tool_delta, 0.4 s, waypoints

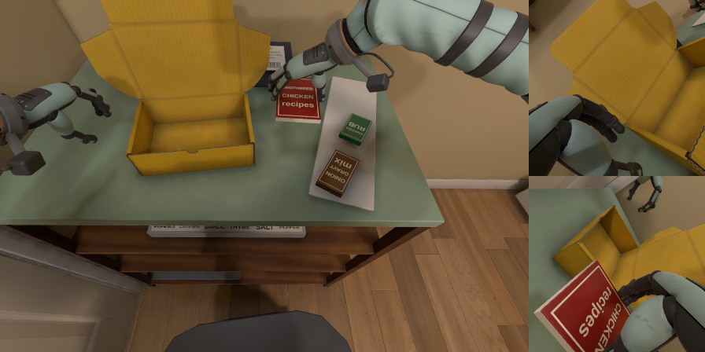R 72 297 387, -1 96 27, -100 -2 6, 81, tips 12 -11 103, 17 84 106, 4 84 106. L -278 290 291, 8 94 33, -22 34 -91, 36, tips 12 -15 104, 18 -64 105, 3 -63 105. Base. Camera 415, 2 83 55, 100 -3 0

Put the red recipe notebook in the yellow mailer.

R529655500495501484486t500514503i500490501m500495500 L499500500500500500501t499500500i500500500m500500500 B500500500
